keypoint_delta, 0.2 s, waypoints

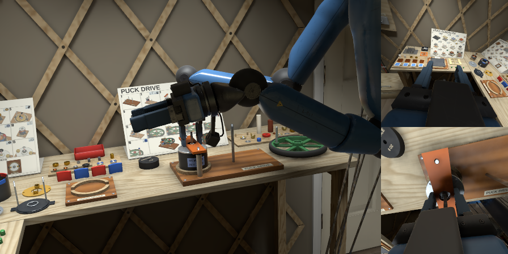R -24 414 1343, 0 100 0, 96 0 26, 46. L -114 187 772, -98 20 -10, -10 0 100, 56. Base. Camera 531, -2 26 97, 100 7 0

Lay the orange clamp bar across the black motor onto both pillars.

R500505499511499503491499498 L500500500 B500500500
